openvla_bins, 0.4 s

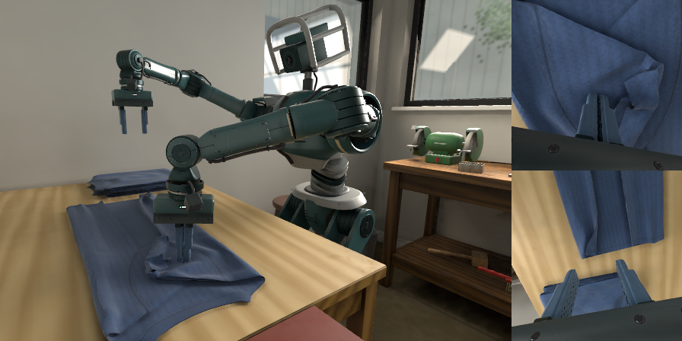R -383 -128 931, -1 98 18, -81 10 -58, 50. L -144 169 592, -6 98 17, -98 -3 -17, 2. Base. Camera 1101, 1 -98 -19

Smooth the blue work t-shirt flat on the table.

128 128 128 128 128 128 116 123 130 127 128 128 128 41 128 128 128
